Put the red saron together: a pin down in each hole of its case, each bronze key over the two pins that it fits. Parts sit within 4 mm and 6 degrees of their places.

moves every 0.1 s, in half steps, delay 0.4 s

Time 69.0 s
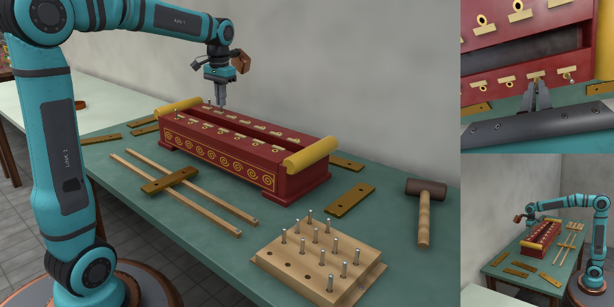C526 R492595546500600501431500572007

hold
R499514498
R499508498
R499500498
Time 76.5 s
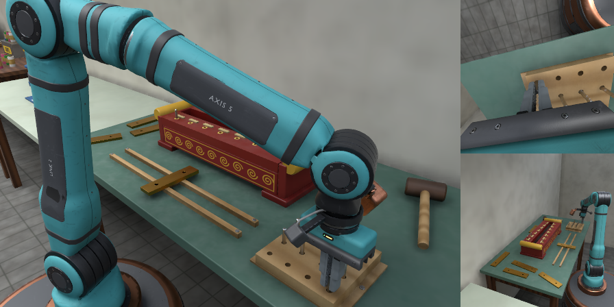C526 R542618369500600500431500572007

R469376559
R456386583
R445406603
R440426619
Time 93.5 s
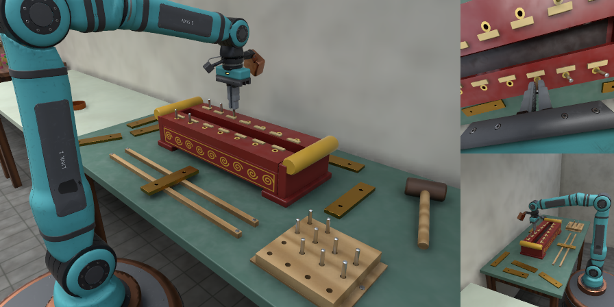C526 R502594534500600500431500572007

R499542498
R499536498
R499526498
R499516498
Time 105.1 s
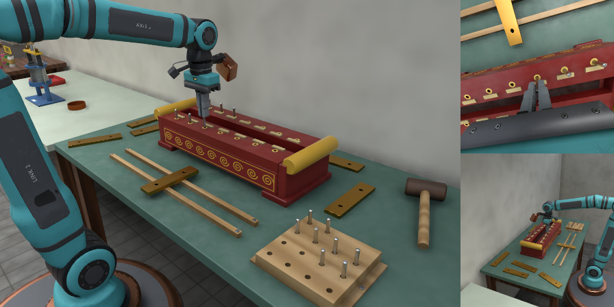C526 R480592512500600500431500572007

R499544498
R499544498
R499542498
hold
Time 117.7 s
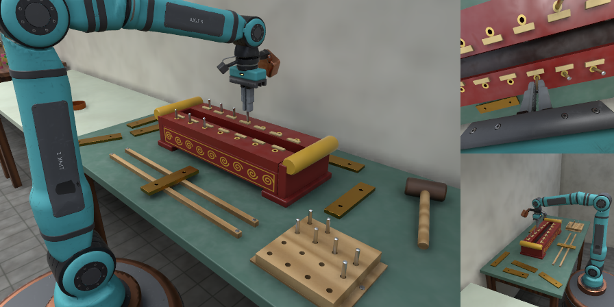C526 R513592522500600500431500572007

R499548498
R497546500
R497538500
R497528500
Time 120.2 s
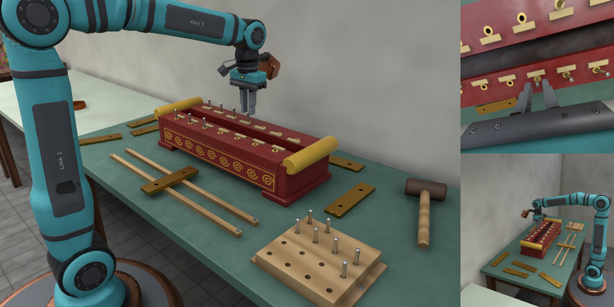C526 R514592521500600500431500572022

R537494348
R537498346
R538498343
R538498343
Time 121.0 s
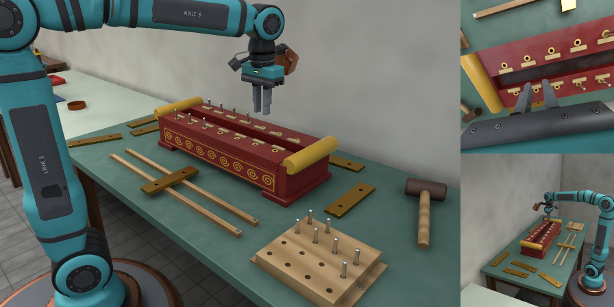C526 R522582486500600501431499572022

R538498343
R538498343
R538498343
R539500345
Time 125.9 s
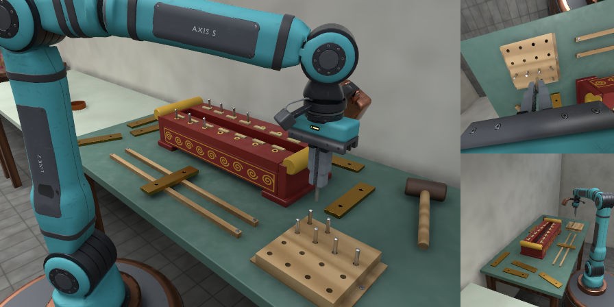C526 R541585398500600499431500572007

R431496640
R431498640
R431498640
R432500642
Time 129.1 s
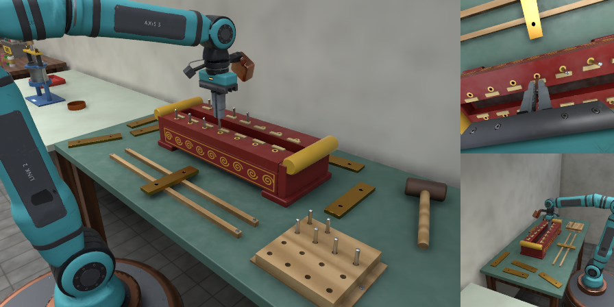C526 R492589501500600500431500572007

R499526498
R499528498
R499528498
R497530500
R497536500
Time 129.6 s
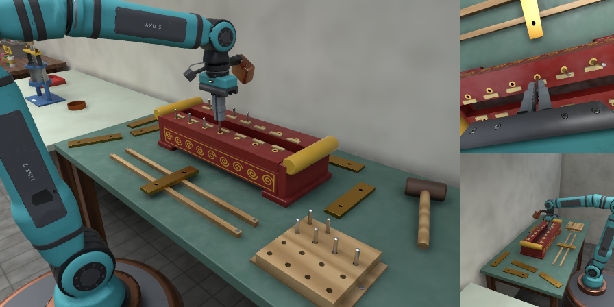C526 R492591501500600500431500572007

R497542500
R499546498
R499546498
R499542498
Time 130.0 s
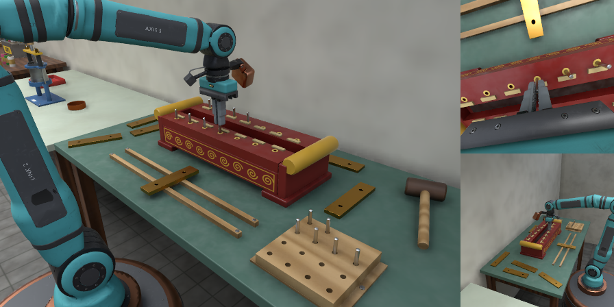C526 R492594501500600500431500572007

R497534500
hold
R497516500
R497508500
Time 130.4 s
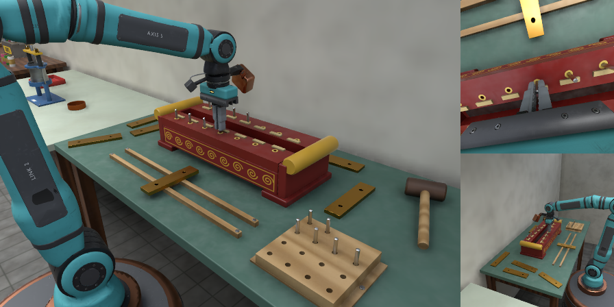C526 R492598501500600500431500572007

R497500500
R497496500
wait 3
R497494500500500500515
hold
hold
R499498498
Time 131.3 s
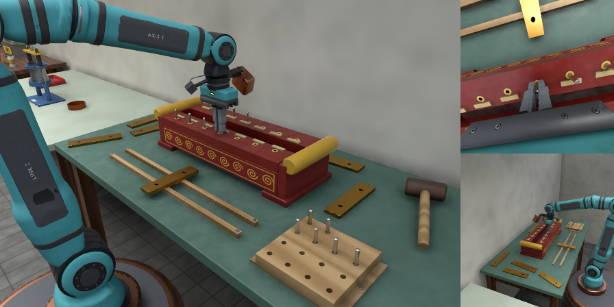C526 R492599501500600500431500572007

R499494498
R499474498
R499448496
R501422492
R508410480
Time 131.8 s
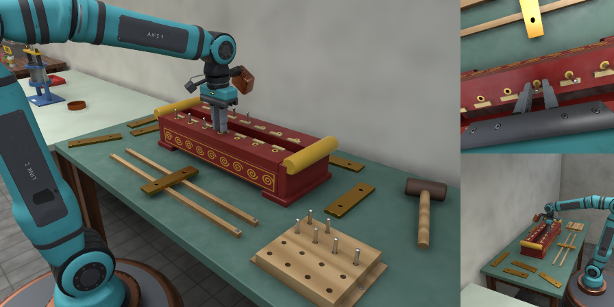C526 R492599501500600500431500572022

R521420453
R535442421
R548466392
R559482372
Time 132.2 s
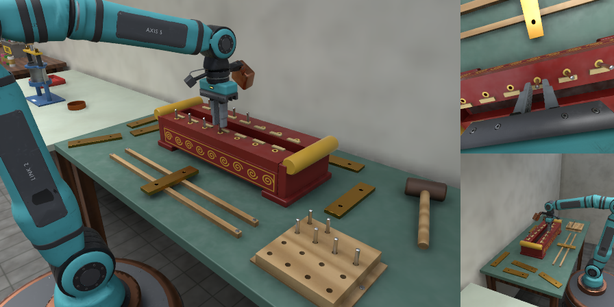C526 R492595501500600500431500572022

R562492360
R564496356
R565498353
R566500352
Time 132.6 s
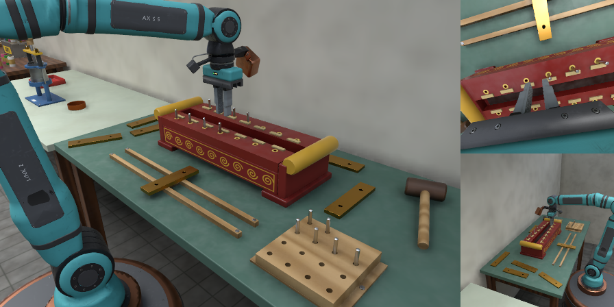C526 R496583491500600500431500572022

R566500352
R566502352
R566506352
R566512352
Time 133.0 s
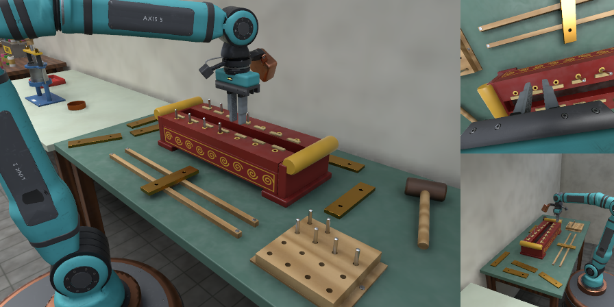C526 R506582471499600501431499572022

R565522353
R564534356
R562550363
R558566371
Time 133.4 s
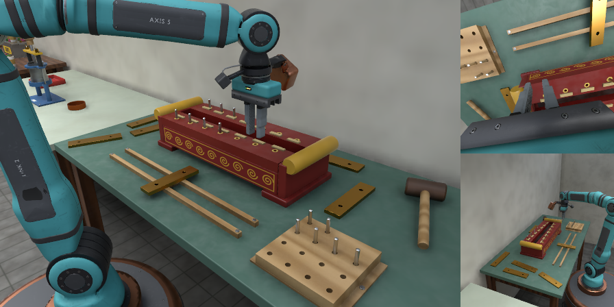C526 R516583449499600501431499572022

R549590386
R540608405
R528616433
R515612460
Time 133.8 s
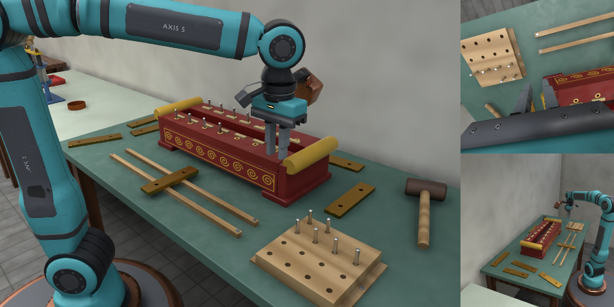C526 R526587427499600501431499572022

R506592481
R500572493
R499554498
R499544498
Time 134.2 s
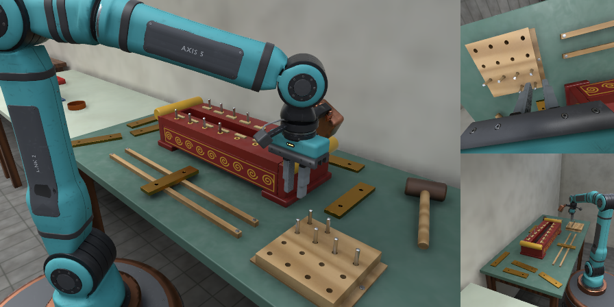C526 R533599413499600501431499572022

R498530501
hold
hold
hold
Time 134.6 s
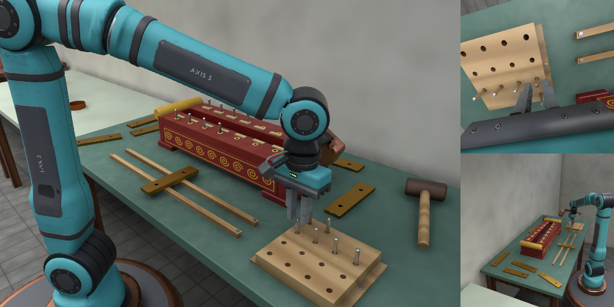C526 R535615409500600500431500572022

hold
hold
hold
hold
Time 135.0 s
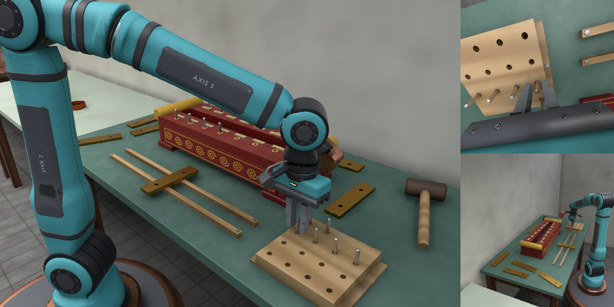C526 R535619409500600500431500572022

R497496500
hold
hold
R498496501500500500478
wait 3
R497486500
R497466500
R497438502
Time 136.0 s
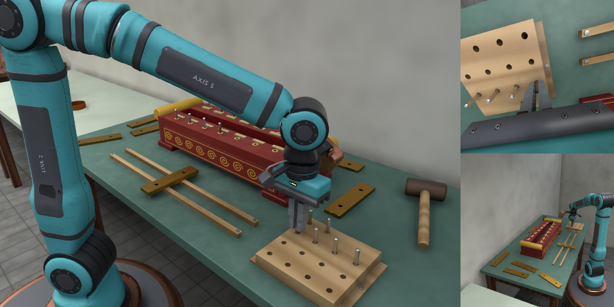C526 R535618409500600500431500572007

R498410504
R496388515
R494374536
R491376563
R486386591
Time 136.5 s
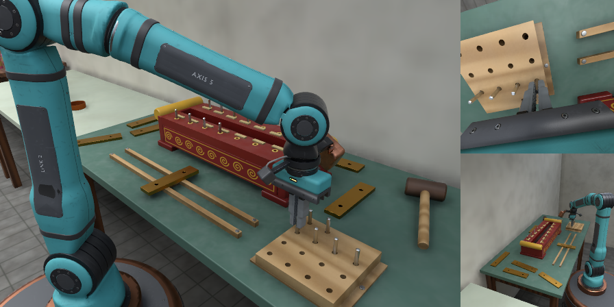C526 R535616409499600500431500572007

R485406614
R482426630
R482444640502500499500
R481460646
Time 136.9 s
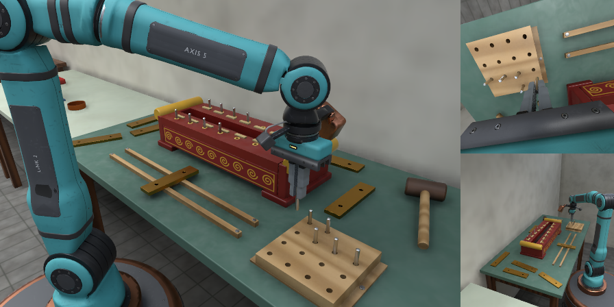C526 R534600412500600500431500572007

R480474652
R480482652
R480490654
R480494654
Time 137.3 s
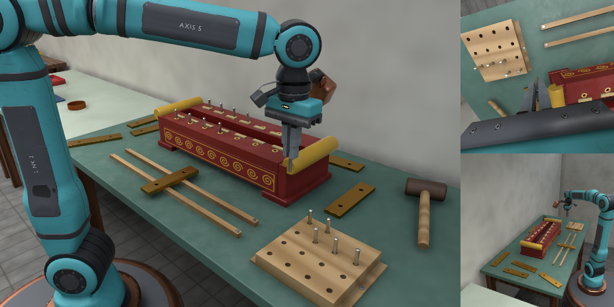C526 R532585431500600499431500572007

R480498654
R480500654
R480504654
R481506656
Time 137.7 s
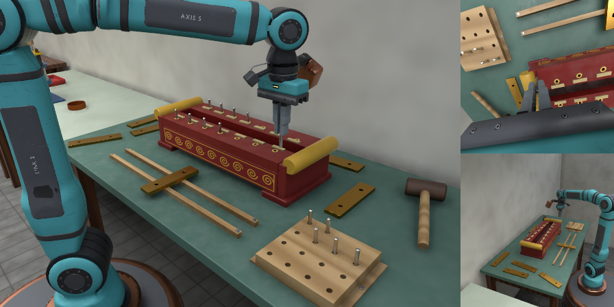C526 R530582454500600499431501572007

R483510652
R483512645
R485516626
R487522605
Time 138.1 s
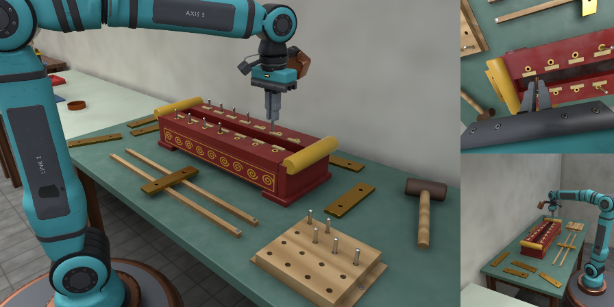C526 R527582477500600499431501572007

R491524573
R494528543
R497526520
hold
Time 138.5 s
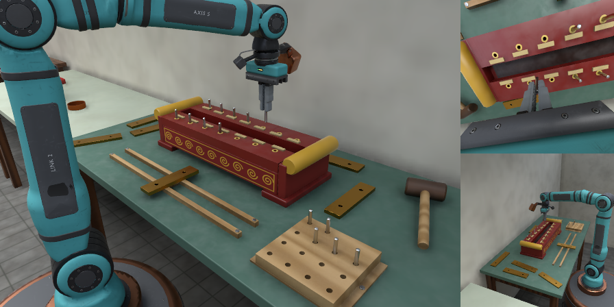C526 R525583499500600499431501572007

hold
hold
hold
hold
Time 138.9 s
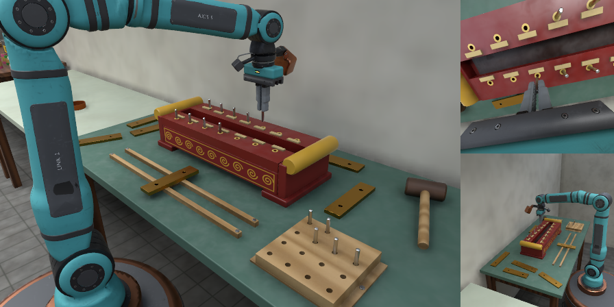C526 R524587509500600500431500572007

hold
hold
R499498498
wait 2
R499506498
R499516498
R499524498
R499528498
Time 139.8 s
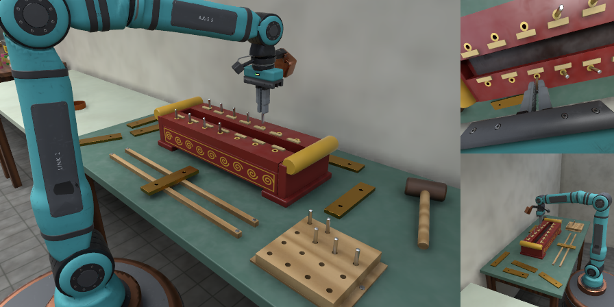C526 R524589509500600500431500572007

R499528498
R499528498
R497530500
R497538500
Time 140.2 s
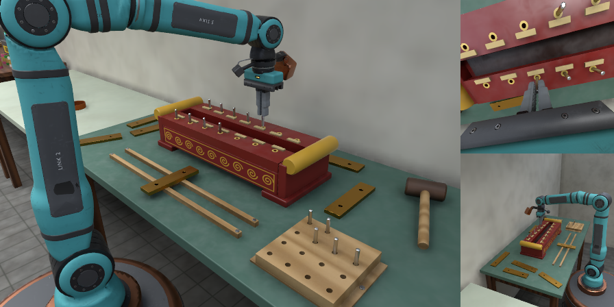C526 R524591509500600500431500572007

R497542500
R500546500
R500546500
R499544498
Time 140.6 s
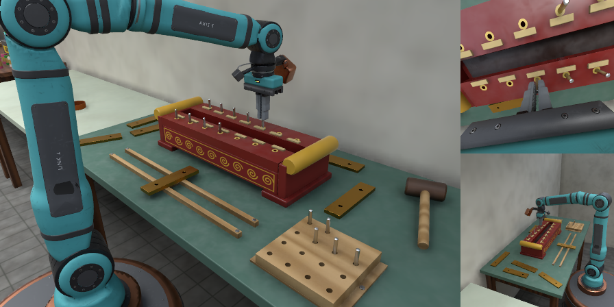C526 R524594509501600500431500572007

R499536498
R497526500
R497514500
R497508500
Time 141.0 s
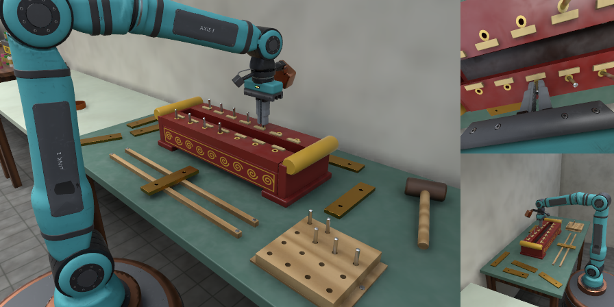C526 R524598509500600500431500572007

R497500500
R497496500
hold
hold
hold
R499494498500500500515
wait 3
R498494501
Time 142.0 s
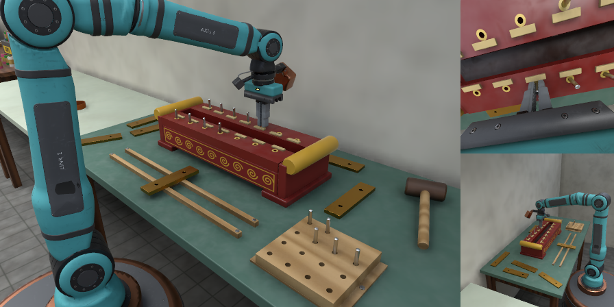C526 R524599509500600500431500572007

R497476500
R497452500
R500428493
R502418482
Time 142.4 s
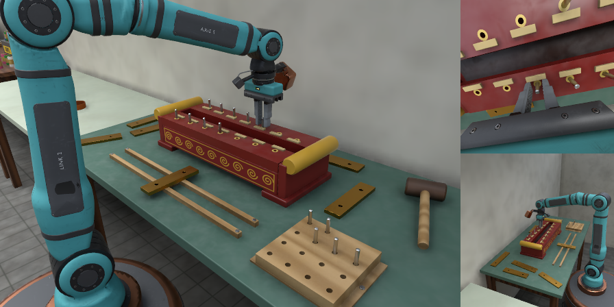C526 R524599509500600500431500572022

R508432453
R512452420
R516476388
R521488367
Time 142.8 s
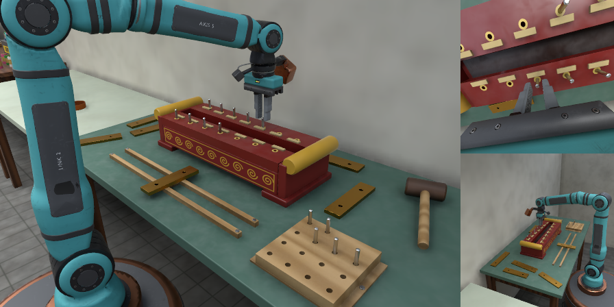C526 R524592509500600500431500572022

R523496353
R524496348
R524498348
R524498348
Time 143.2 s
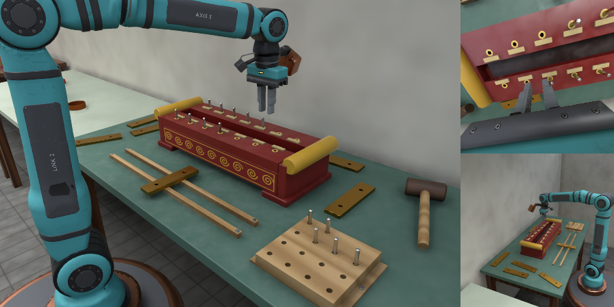C526 R526585497500600500431500572022

R523498346
R525498345
R525500345
R525502345
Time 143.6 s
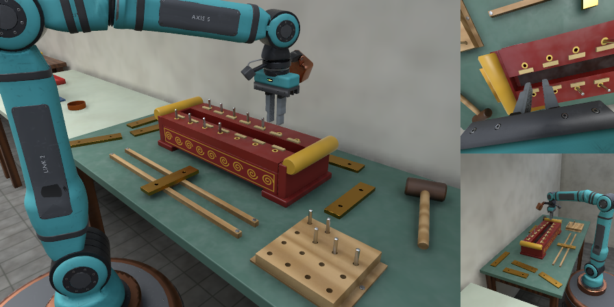C526 R530585474500600501431499572022

R524506348
R523510346
R524518348
R524528351
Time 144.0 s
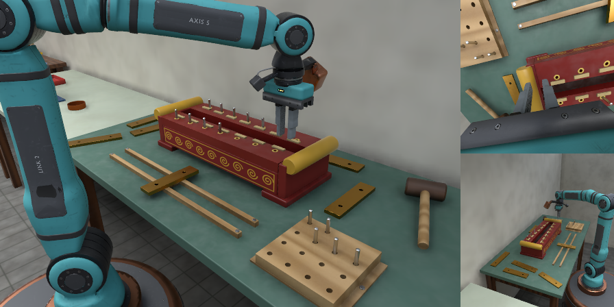C526 R534585451500600501431499572022

R524544355
R522560362
R519582378
R514598399
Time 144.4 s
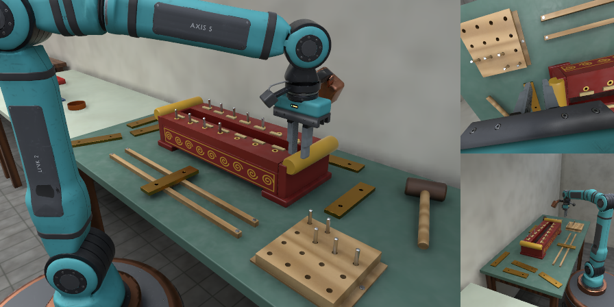C526 R538587428500600501431499572022

R509606430
R504602458
R500586480
R499568491
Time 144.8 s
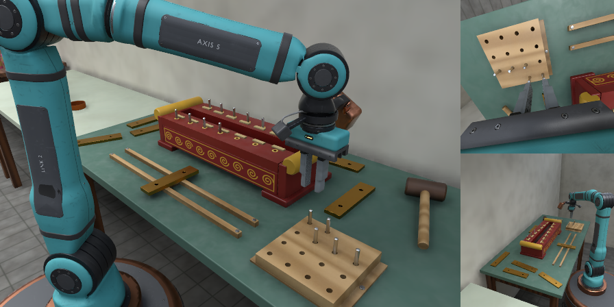C526 R541596408500600501431499572022

R498552497
R497540500
R498526501
hold
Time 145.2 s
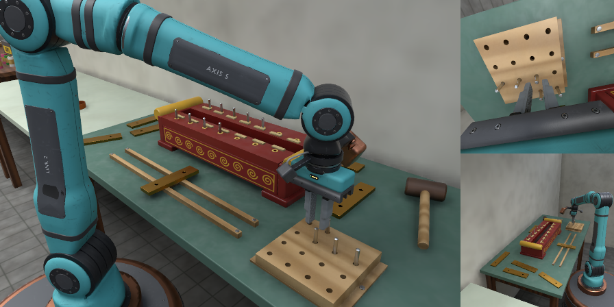C526 R543612401500600500431500572022

hold
hold
R497498500
hold
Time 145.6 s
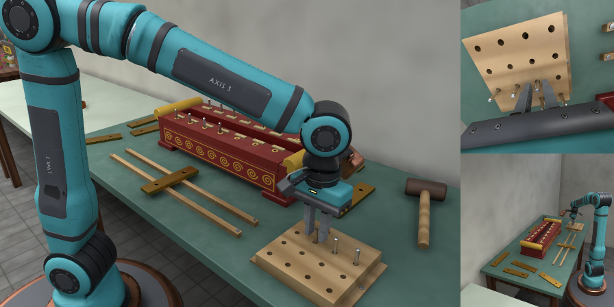C526 R543618401500600500431500572022

R497498500500500500478
hold
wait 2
R498494501
R498476501
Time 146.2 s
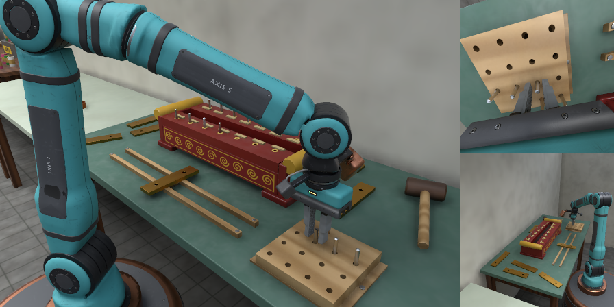C526 R543619401500600500431500572022

R498454501
R497424502
R495402506
R488382521
R479374540
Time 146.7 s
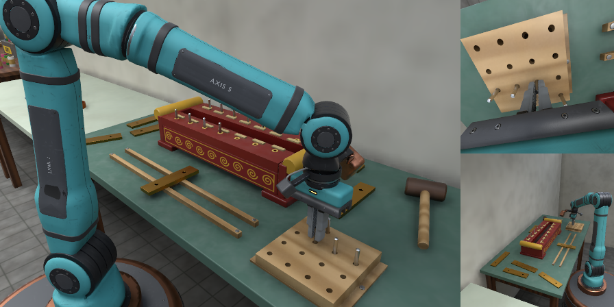C526 R543617401500600500431500572007

R469380566
R459394588
R451414606
R445432620
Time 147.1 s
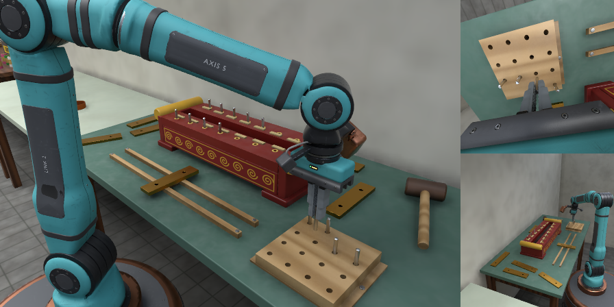C526 R542603402500600500431500572007

R441450628
R439464635
R438476637
R437486639
